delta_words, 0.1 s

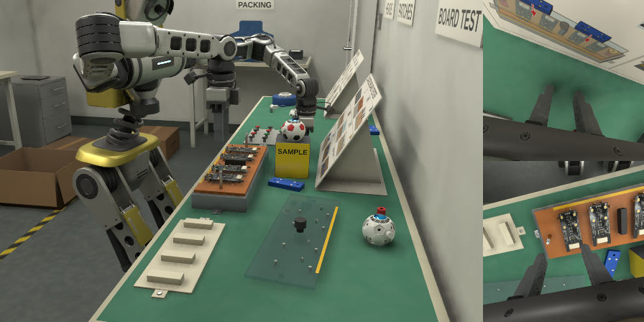R -49 310 1081, 0 100 0, 19 0 98, 51. L 215 473 1465, 0 100 0, -7 0 -100, 30. Base. Camera 1291, 0 33 94, 100 0 0

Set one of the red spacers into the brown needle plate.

R tipaway 0 L up 4 tipaway 0 open 5 B500500500
